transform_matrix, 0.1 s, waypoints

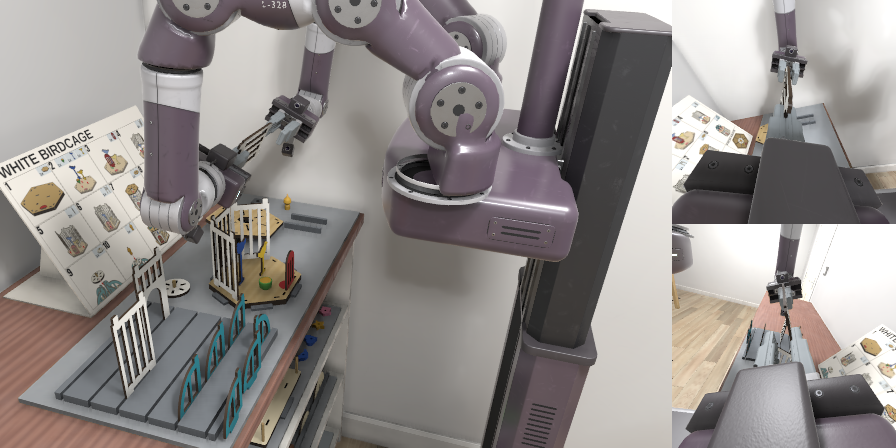R 397 -108 290, 0 100 -1, 90 0 43, 20. L 402 50 293, 3 -100 -6, -91 -1 -42, 3. Base. Camera 29 847 625, 22 -86 -46, -96 -27 4
right matrix: -0.427 0.904 0.004 0.397 0.009 -0.001 1.000 -0.108 0.904 0.427 -0.008 0.290; gripper: 0.020
left matrix: -0.422 -0.906 0.033 0.402 -0.064 -0.007 -0.998 0.050 0.904 -0.423 -0.055 0.293; gripper: 0.003
base: 0.000 0.000 0.000

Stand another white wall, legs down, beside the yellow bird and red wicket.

right matrix: -0.426 0.905 0.012 0.396 0.015 -0.006 1.000 -0.108 0.904 0.426 -0.011 0.290
left matrix: -0.415 -0.910 0.007 0.400 -0.007 -0.005 -1.000 0.047 0.910 -0.415 -0.005 0.294; gripper: 0.000
base: 0.001 -0.001 0.000
